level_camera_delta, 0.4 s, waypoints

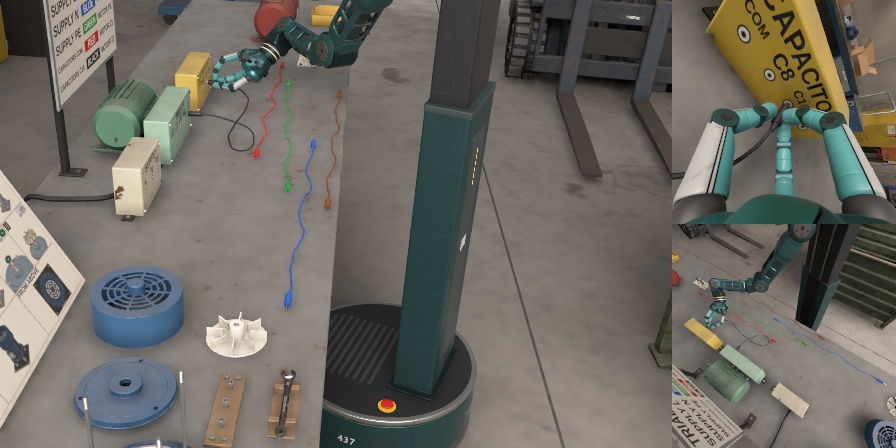R -294 758 2137, -90 44 3, -19 -44 88, 11, tips 0 -18 152, 5 3 147, -14 8 152. Base. Camera 815, 3 49 87, 100 -5 0

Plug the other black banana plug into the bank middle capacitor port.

R504507501502501524499t500501500i501501501m500500500 B500500500
